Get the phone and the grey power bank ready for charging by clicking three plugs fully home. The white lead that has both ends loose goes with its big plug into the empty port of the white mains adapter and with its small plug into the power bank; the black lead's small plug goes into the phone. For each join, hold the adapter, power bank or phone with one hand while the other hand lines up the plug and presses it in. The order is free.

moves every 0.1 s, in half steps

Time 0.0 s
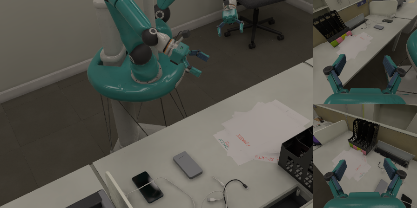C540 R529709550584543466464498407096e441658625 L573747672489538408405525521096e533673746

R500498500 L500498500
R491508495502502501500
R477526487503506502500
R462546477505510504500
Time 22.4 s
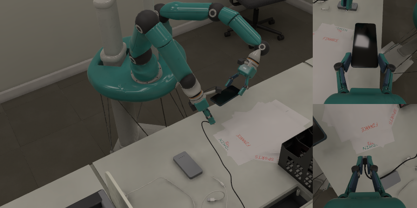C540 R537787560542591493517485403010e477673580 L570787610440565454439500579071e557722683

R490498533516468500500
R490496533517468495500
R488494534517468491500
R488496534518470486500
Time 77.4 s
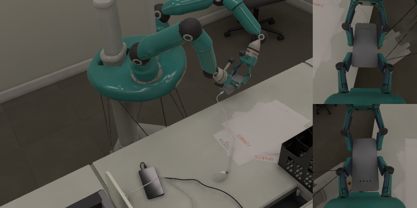C540 R573798637553570548567500426066e519691592 L581798645450574456433500575066e563712705

hold
hold
R497496500500500500500
hold
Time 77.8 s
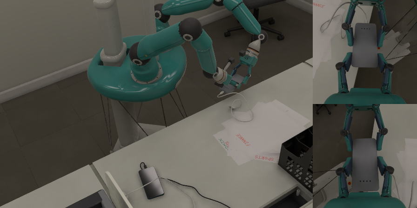C540 R573798637553570548567500426066e519691592 L581798644450574456434500575066e563712705

hold
hold
hold
hold
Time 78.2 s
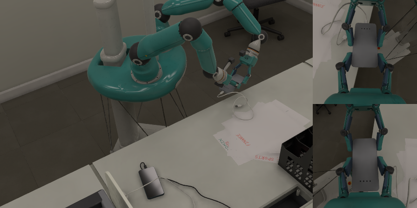C540 R573798637553570548567500426066e519691592 L581798644450574456434500575066e563712705

hold
hold
L500496500500500500529
hold
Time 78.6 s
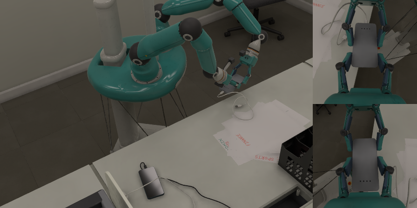C540 R573798637553570548567500425066e519691592 L582798644450574456434500575069e563712705

hold
hold
hold
hold
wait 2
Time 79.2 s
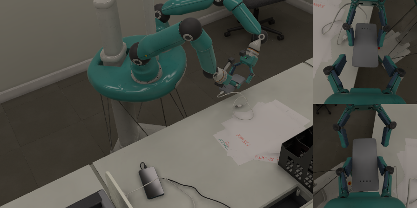C540 R572798637553570548567500426066e519691592 L582798644450574456434500575095e564712705

L499496502
L507486508
R498496499 L516472515
R484498488 L522464520
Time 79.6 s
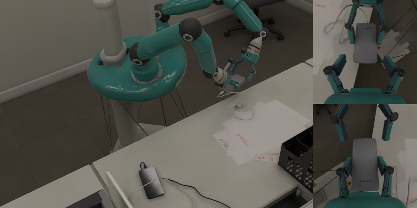C540 R572798636553570548567500426066e519691591 L584794647450574456434500575095e563712706

R470500471 L523460523
R460502451499504502500 L519464520
R454504436498506503500 L514474514
R453506424498506503500 L507484508
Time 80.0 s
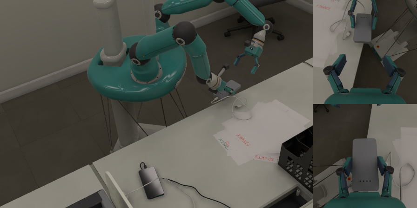C540 R563799624554571545565500424066e512691584 L588788651450574456434500575095e563710709

R454504420498508503500 L500492503
R452504419496508505500 L500496500
R452506419496508505500
R456506417496510505500
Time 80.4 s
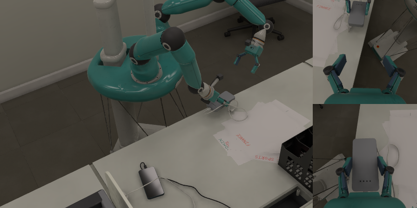C540 R553801606554574540560500420066e501690574 L588787651450574456434500575095e563710709

R459506417498510503500
R459504417498510503500
R457506415498510503500
R456506420498512503500
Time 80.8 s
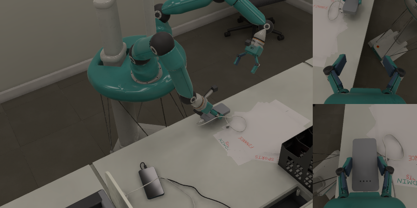C540 R544803587556575535553500415066e490691568 L588787651450574456434500575095e563710709

R455508424499512502500
R453508430499512502500
R452508432499514502500
R452508429499514502500
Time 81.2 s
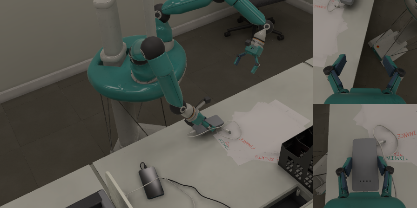C540 R534806571558576529544500410066e481692563 L588787651450574456434500575095e563710709

R452508429499514502500
R455508428499516502500
R459508427500520500500
R465508434500522500500
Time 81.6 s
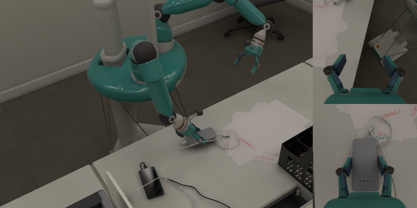C540 R524808554561576521532500405066e473695559 L588787651450574456434500575095e563710709

R471506446500524500500
R479504458500526500500
R486502466499526502500
R489502469499524502500
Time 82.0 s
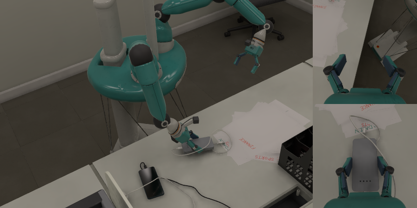C540 R521810545563577509513500401066e469697558 L588787651450574456434500575095e563710709

R490502471500524500500
R490502471500526500500
R490502471500526500500
R490502474498524499500
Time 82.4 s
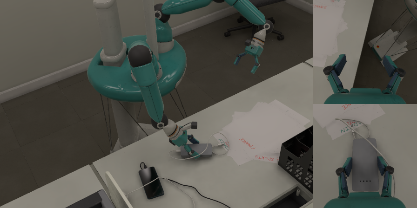C540 R519811539564577496494500400066e468698557 L588787651450574456434500575095e563710709

R490500477498524499500
R491498480500524500500
R488498483500522500500
R490498484500522500500
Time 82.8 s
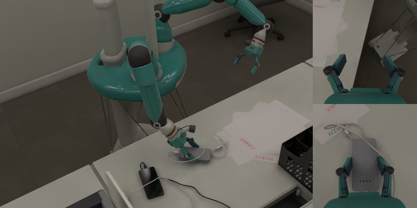C540 R516812534562577485476500403066e467698557 L588787651450574456434500575095e563710709

R491496485500522500500
R493496487500522500500
R493496487500522500500
R490496487500522500500
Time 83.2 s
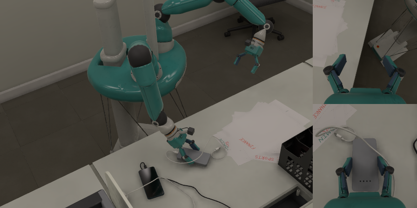C540 R515812531559577474459500409066e468697558 L588787651450574456434500575095e563710709

R490496487500522500500
R491498485500522500500
R491498485499522502500
R490498487500522500500
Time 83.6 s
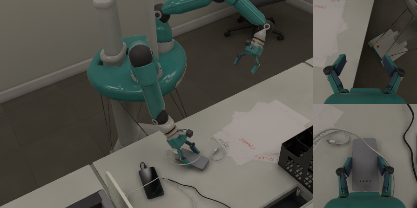C540 R513812528553577464444500417066e469697558 L588787651450574456434500575095e563710709

R490496487500522500500
R490496487500522500500
R491496485498522499500
R491498488498518499500
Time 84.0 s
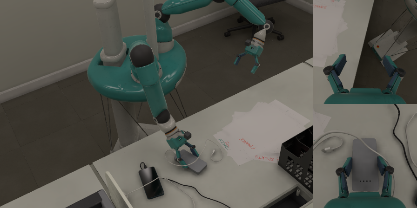C540 R511812524547576456431500427066e470697558 L588787651450574456434500575095e563710709

R492498491500514500500
R495496496500508500500
hold
hold
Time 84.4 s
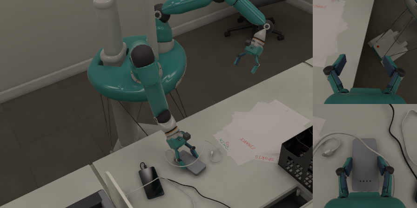C540 R510813523545577454428500431066e471697558 L588787651450574456434500575095e563710709

hold
hold
hold
hold
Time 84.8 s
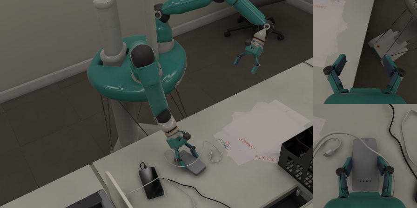C540 R510813524545576454428500431066e471697558 L588787651450574456434500575095e563710709

hold
hold
R498500499
R500502500500502503500
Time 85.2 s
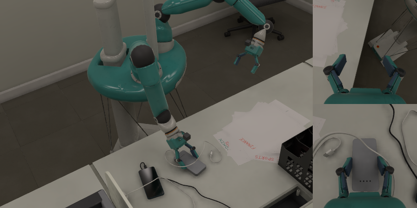C540 R510813523544577454428500431066e471698558 L588787651450574456434500575095e563710709

R500500500
R500496500500500500500
hold
hold
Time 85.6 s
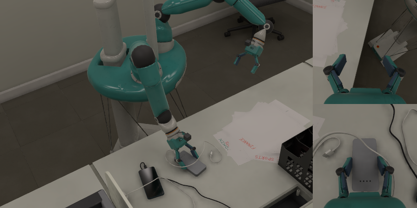C540 R511813523544577454427500431066e471698558 L588787651450574456434500575095e563710709

hold
hold
R499496502500500500518
hold
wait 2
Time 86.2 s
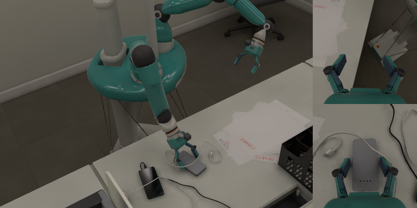C540 R511813523544577453427500431083e471698558 L588787651450574456434500575095e563710709

hold
hold
R495490503
R487476513
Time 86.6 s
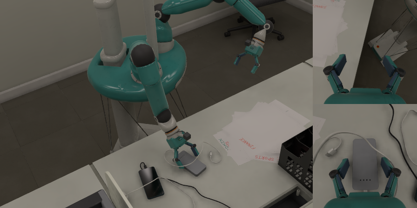C540 R510812524544577453427500431084e471697558 L588787651450574456434500575095e563710709

R482464519
R480456519
R478450521
R480442522
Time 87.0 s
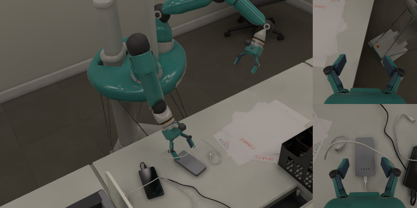C540 R505802529544577454427500431084e467688564 L588787651450574456434500575095e563710709

R481438521
R481440521
R485450516
R489462511
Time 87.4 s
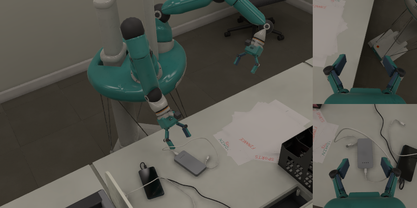C540 R502790533544577453427500431084e463677574 L588787651450574456434500575095e563710709

R492474507
hold
hold
hold
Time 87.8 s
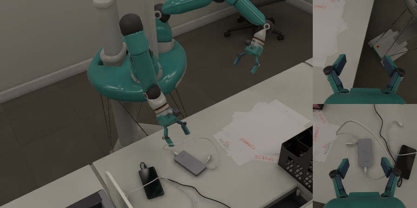C540 R501788533544577454427500431084e462674577 L588787651450574456434500575095e563710709

hold
hold
hold
R498498499
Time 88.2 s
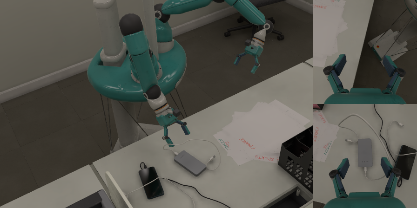C540 R501788533544577454427500431084e462674577 L588787651450574456434500575095e563710709

hold
hold
hold
hold
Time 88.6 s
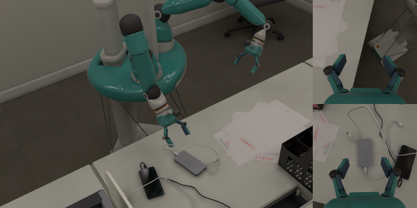C540 R501788533544577454427500431084e462674577 L588787651450574456434500575095e563710709

hold
hold
hold
hold
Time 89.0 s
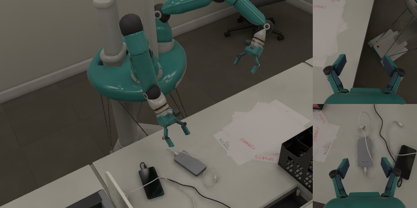C540 R501788533544577454427500431084e462674577 L588787651450574456434500575095e563710709

hold
hold
hold
hold
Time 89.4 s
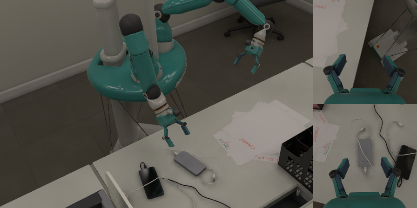C540 R501788533544577454427500431084e462674577 L588787651450574456434500575095e563710709

hold
hold
hold
hold
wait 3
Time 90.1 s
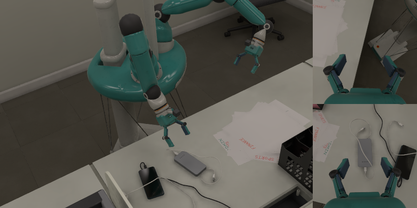C540 R501788533544577454427500431084e462674577 L588787651450574456434500575095e563710709

R501498498496492502460
R504496495491484505460
R506496492487476507460
R508496493485470509460
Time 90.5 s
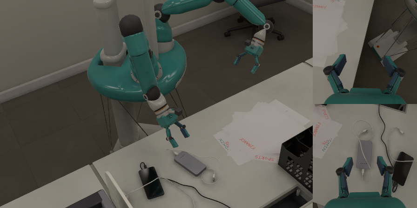C540 R502788532547575454438491422059e462675576 L588787651450574456434500575095e563710709

R508494493485470509460
R507494491484470510466
R507496491483468509500
R509496492483468509500
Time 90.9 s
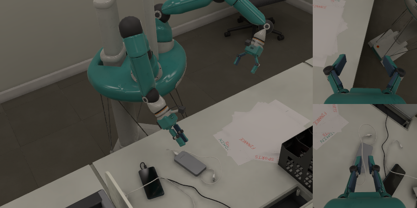C540 R504787530552573457460477412018e461676575 L588787651450574456434500575095e563710709

R507496491483470509500
R506496492483470509500
R506496492483470509500
R509496492483470509500
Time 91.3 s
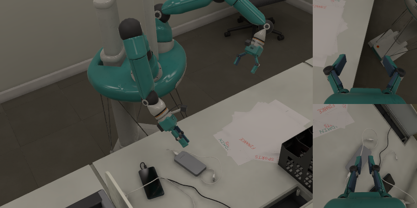C540 R506787528557572460483462409018e461677574 L588787651450574456434500575095e563710709

R509496492483470509500
R509496492481470508500
R506496492481470508500
R506496492483470509500
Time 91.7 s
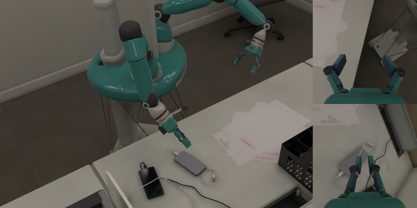C540 R508787526561570463507449414018e461679572 L588787651450574456434500575095e563710709

R508498493483470509500
R506498492481470508500
R506498492481470508500
R507496491481470508500
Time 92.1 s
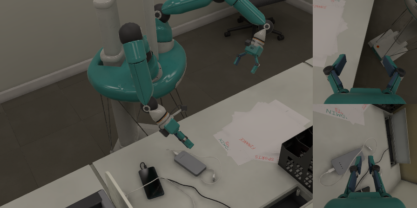C540 R510787524564569468530439427018e461680571 L588787651450574456434500575095e563710709

R508496493481470508500
R506498492481472508500
R506498492481472508500
R508498493481470508500
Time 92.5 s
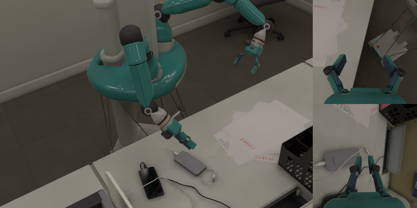C540 R512787523567569473549432446018e461682569 L588787651450574456434500575095e563710709

R508498493480470509500
R506498492478470508500
R506498492479470507500
R505500494481472508500
